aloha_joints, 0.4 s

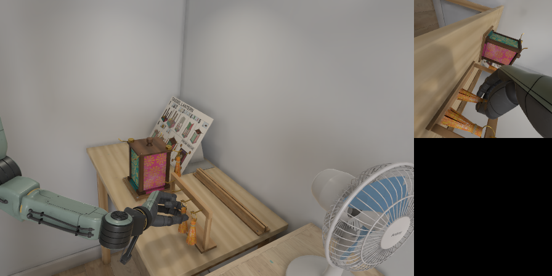R joints 34 -5 90 75 -74 -168, 569 -58 95, 94 4 -34, -4 100 0, 11, tips 19 40 148, 31 70 150, 8 70 149, -14 48 74. Torso joints 751. Base. Camera 340 -715 660, 37 84 -39, 93 -36 10
[0.586, -0.079, 1.569, 1.309, -1.288, -2.933, 0.09, 0.019, 0.040, 0.148, 0.031, 0.070, 0.150, 0.008, 0.070, 0.149, -0.014, 0.048, 0.074, 0.751, 0.000, 0.000, 0.000]

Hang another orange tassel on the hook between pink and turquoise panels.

[0.590, -0.088, 1.601, 1.303, -1.298, -2.911, 0.00, 0.020, 0.050, 0.146, 0.030, 0.065, 0.148, 0.008, 0.067, 0.148, -0.014, 0.050, 0.071, 0.751, 0.000, 0.000, 0.000]
